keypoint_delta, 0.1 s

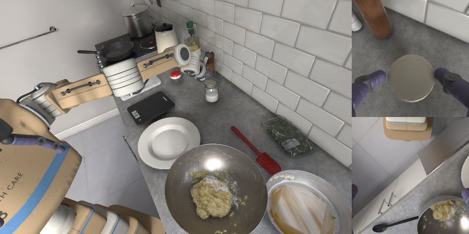R -323 281 160, 0 100 0, 33 0 94, 126, tips 0 -74 146, 0 74 147. L 73 533 743, 35 77 54, 84 0 -55, 60, tips 0 38 146, 0 -38 146. Camera 649, -12 70 70, 98 17 0

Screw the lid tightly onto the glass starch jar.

R500500500 L500500500496500503504500497t500498500i500503500
